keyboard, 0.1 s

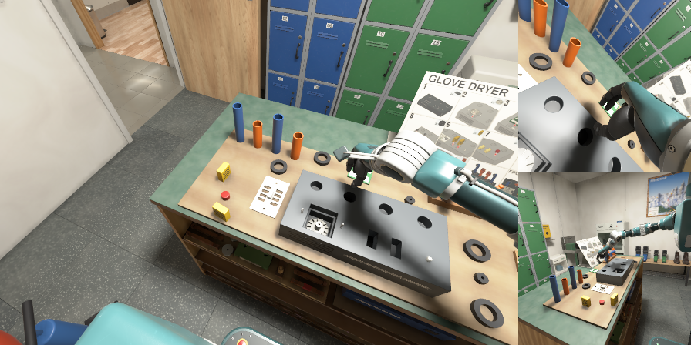R 252 502 381, -1 100 1, 13 -1 99, 35, tips 15 21 124, 23 73 125, 6 69 125, -10 40 66, -21 39 60. Base. Camera 620, 0 79 62, 100 0 0

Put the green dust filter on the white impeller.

> d15 f3 w18 e4 x9 middle 0 -2 0
